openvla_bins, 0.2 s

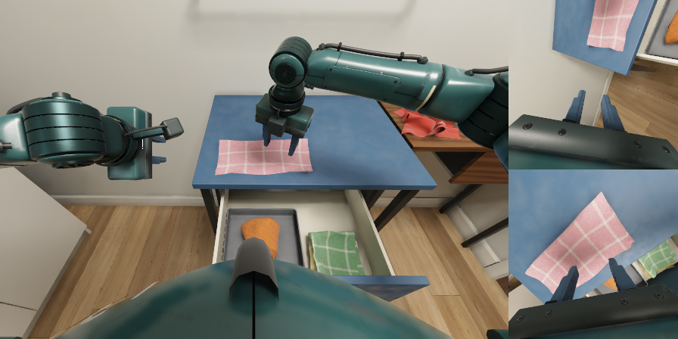R 62 -60 521, 1 56 83, 88 38 -27, 56. L -197 -41 435, 2 -1 100, 0 100 1, 30. Base. Head 0 48. Camera 594, 0 -67 -74

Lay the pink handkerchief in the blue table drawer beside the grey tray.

121 127 137 120 112 107 130 120 127 125 130 128 128 69 128 128 128 128 128
